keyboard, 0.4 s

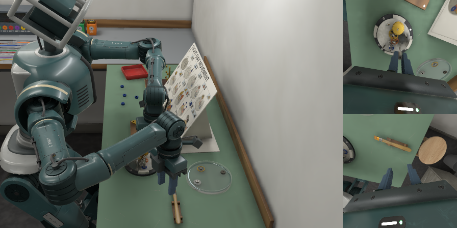R 28 794 839, 0 100 0, 60 0 -80, 40. L -21 849 1076, -1 100 -1, 97 1 22, 10. Base. Camera 935, 3 55 84, 100 -5 0

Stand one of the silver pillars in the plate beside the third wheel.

L> f4 s1 x10
